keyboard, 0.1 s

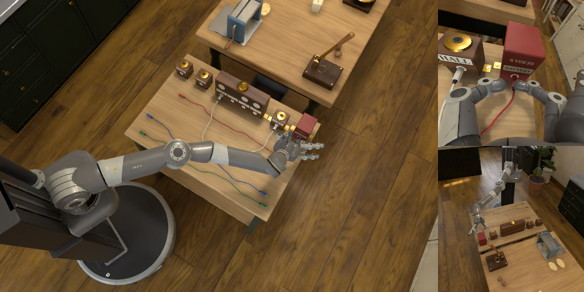R 363 1414 589, 49 56 66, 85 -16 -50, 13, tips 0 -21 158, 30 126 156, 0 15 161, -30 125 156. Camera 1466, 0 93 36, 100 0 0

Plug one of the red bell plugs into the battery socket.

> a11 r4 w2 k1 z28 thumb 0 -2 0 middle 0 2 0
